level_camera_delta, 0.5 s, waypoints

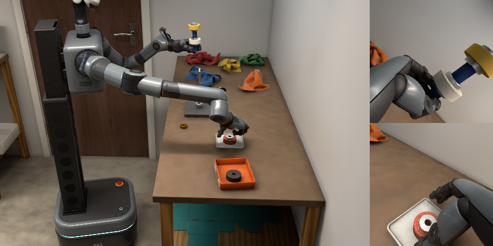R 196 882 1512, -13 91 40, 94 -1 35, 91, tips 17 -5 124, 29 102 125, 6 104 125, -13 40 66. L 47 645 1954, 48 0 -88, -88 0 -48, 17, tips 17 -31 123, 25 -64 124, 6 -65 124, -14 -43 56. Camera 934, 0 48 88, 100 0 0

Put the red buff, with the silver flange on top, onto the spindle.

R500519500500500501485t500510500i500495500m500491500r500500499 L500500500500500500485t505477491i499517494m500507498r500500500
